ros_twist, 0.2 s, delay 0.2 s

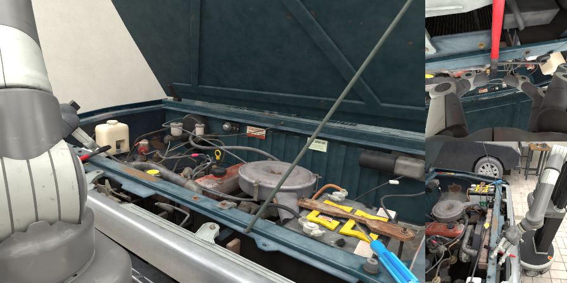R 423 549 954, 68 13 -72, 3 98 21, 29, tips 0 -27 158, 30 123 159, 0 25 160, -30 124 157. Camera -61 -403 1228, 74 62 -25, 65 -76 4

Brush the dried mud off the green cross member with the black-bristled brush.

twist: {linear: {x: 0.028, y: 0.002, z: -0.056}, angular: {x: 0.00, y: -0.01, z: -0.06}}
gripper: {position: 0.027}
thumb: {thumb_x: 0.000, thumb_y: 0.000, thumb_z: 0.000}
index: {index_x: 0.000, index_y: 0.000, index_z: 0.000}
middle: {middle_x: 0.000, middle_y: -0.005, middle_z: 0.000}
ring: {ring_x: 0.000, ring_y: 0.000, ring_z: 0.000}
